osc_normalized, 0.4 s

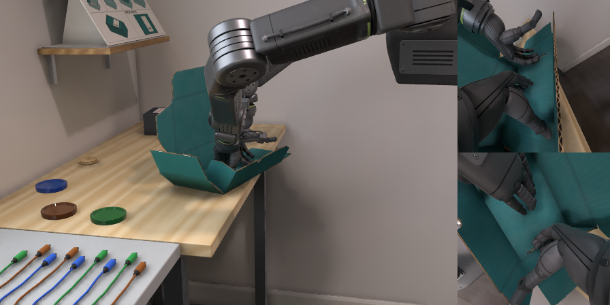R 473 -146 811, -66 -9 -75, 74 12 -66, 81, tips 13 -28 91, 15 69 104, 6 67 105, -9 68 103, -24 61 92. L 501 -25 791, 6 1 -100, -38 93 -2, 81, tips 9 11 103, 17 -91 104, 1 -97 104, -10 -90 102, -24 -88 86. Base. Camera 19 1153 1221, 37 -89 -28, -93 -38 -3

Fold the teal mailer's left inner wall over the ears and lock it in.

[-0.002, 0.001, 0.002, 0.004, -0.002, 0.036, -1.00, 0.000, 0.000, 0.000, 0.039, -0.002, 0.009, -0.026, 0.002, -0.018, 0.000, 0.000, 0.000, 0.000, 0.000, 0.000, -0.009, 0.005, 0.002, 0.002, -0.008, 0.024, -0.90, 0.011, -0.002, 0.001, 0.006, 0.006, 0.000, 0.007, 0.026, 0.002, 0.000, 0.000, 0.000, 0.000, 0.000, 0.000, 0.000, 0.000, 0.000]
